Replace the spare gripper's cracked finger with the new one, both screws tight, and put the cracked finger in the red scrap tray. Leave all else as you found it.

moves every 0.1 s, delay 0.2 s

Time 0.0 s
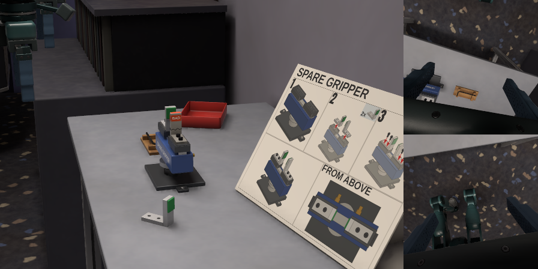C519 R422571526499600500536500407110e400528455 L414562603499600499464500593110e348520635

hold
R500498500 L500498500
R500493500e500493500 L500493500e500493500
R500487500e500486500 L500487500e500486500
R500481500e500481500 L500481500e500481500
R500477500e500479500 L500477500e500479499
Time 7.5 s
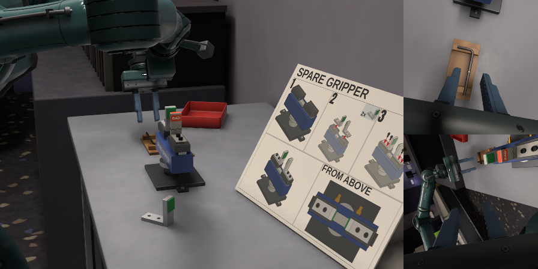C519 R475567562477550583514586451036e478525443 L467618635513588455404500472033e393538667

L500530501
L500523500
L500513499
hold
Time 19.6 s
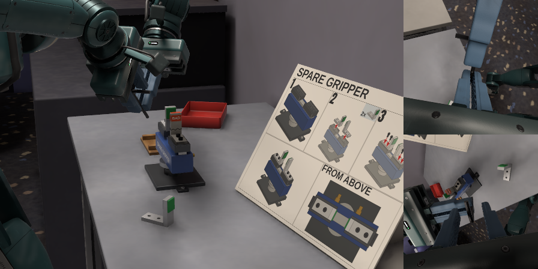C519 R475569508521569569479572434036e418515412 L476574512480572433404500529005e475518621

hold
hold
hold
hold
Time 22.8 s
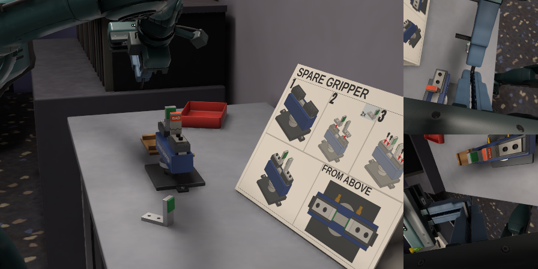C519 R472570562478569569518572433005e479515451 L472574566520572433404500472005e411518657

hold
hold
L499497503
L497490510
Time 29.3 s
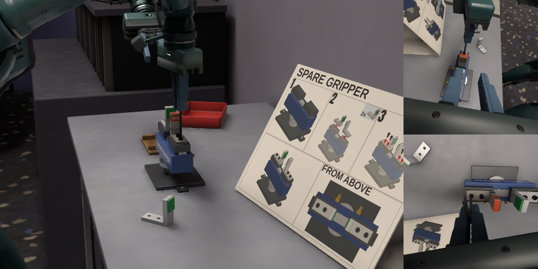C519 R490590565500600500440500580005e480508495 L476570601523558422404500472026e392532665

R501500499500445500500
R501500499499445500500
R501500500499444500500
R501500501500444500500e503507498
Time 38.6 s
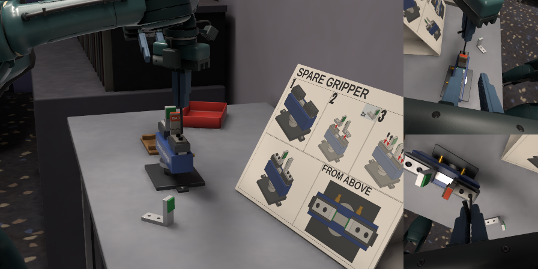C519 R491588566500600500580500440005e486524491 L476570601523558422404500472026e392532665

R499499499501557500500
R499500499501558500500e497489500
R499500499500559500500
R498499500500558500500
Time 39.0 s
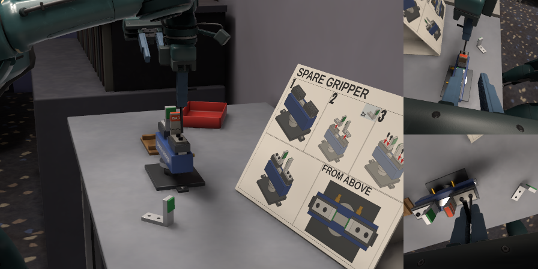C519 R491588565500600500504500400005e486521491 L476570601523558422404500472026e392532665

R499499500500558500500
R499500500500558500500
R499500500501559500500
R499499501501558500500e495487503
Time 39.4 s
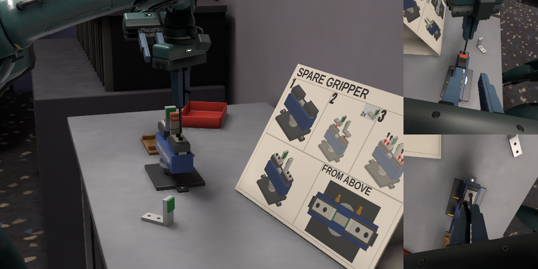C519 R490588565500600500425500434005e484516491 L476570601523558422404500472026e392532665

R499499500500559500500
R499499501500559500500
R499500502500558500500
R500500501500558500500e493487506
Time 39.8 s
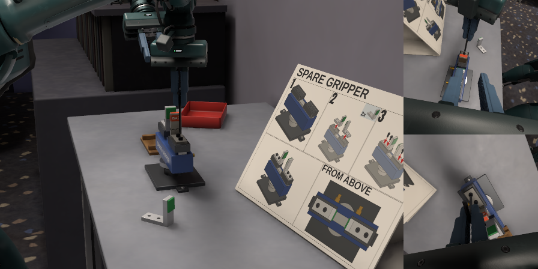C519 R490588565500600500400500507005e482512493 L476570601523558422404500472026e392532665

R500499501501558500500
R500499502501558500500
R500500502500558500500
R500500501500559500500e490486510
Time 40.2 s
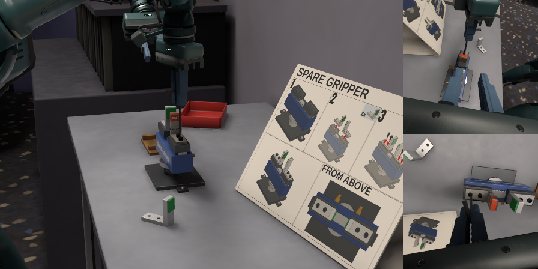C519 R490588566500600500452500588005e480506495 L476570601523558422404500472026e392532665

R501499501500558500500
R501499501500557500500
R501500500500551500500
R500500500500542500500
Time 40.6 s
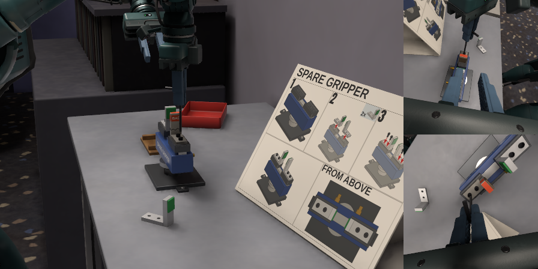C519 R490588566500600500539500592005e475501499 L476570601523558422404500472026e392532665

R500501500501524500500
R500503500
R500502500500501500500
R500501500
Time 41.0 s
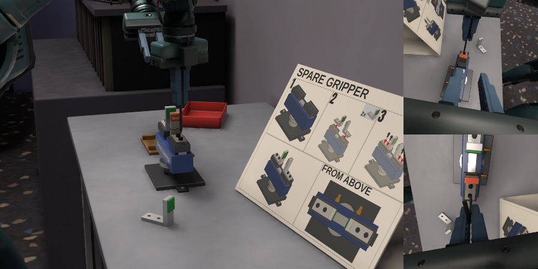C519 R490588566500600500585500553005e472497502 L476570601523558422404500472026e392532665

hold
hold
R500500499
R500501499
R501503499
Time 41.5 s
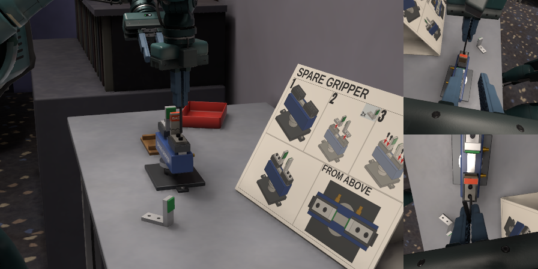C519 R490588566500600500585500552005e472497502 L476570601523558422404500472026e392532665

R500505500
R500503500
R500501500
hold
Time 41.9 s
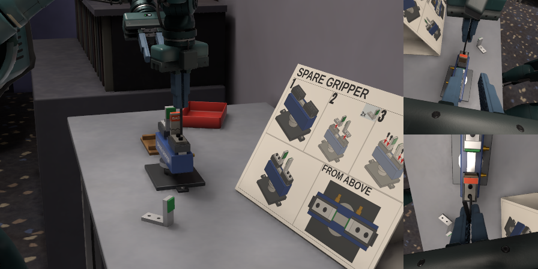C519 R490590566500600500585500553005e473498502 L476570601523558422404500472026e392532665

hold
R500501500500475500500
R499501500500450500500
R499500499499443500500
R499500499499443500500e508511493
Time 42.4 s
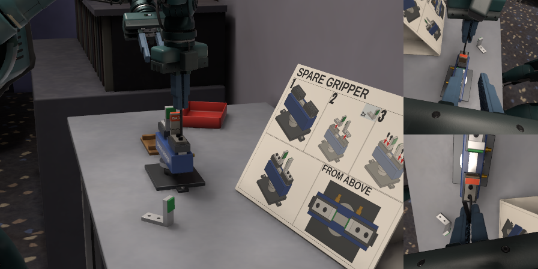C519 R490590566500600500576500565005e474499501 L476570601523558422404500472026e392532665

R499500500500443500500
R499500499500442500500
R500500499500442500500
R500500499500442500500
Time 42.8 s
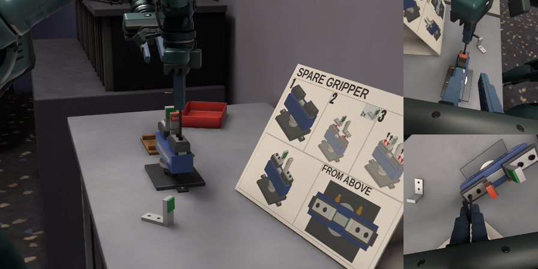C519 R490590566500600500498500600005e478505498 L476571601523558422404500472026e392532665

R500500499500443500500
R500500499499442500500e505509495
R500500499499442500500
R501500499500442500500
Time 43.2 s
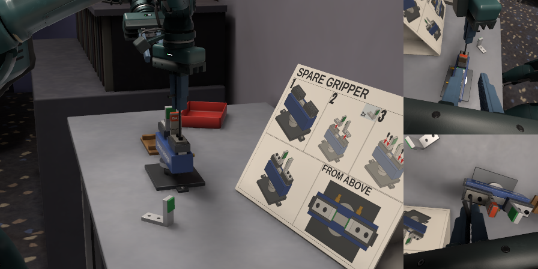C519 R490590565500600500421500561005e482511494 L476570601523558422404500472026e392532665

R501501499500442500500
R501500500500442500500
R501500500500443500500e502506498
R501500500500442500500
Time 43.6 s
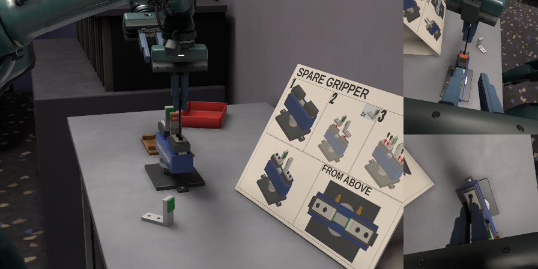C519 R490590565500600500403500477005e484516492 L476570601523558422404500472026e392532665

R501500500499442500500
R501500501499443500500
R501500501500443500500
R501500501500442500500
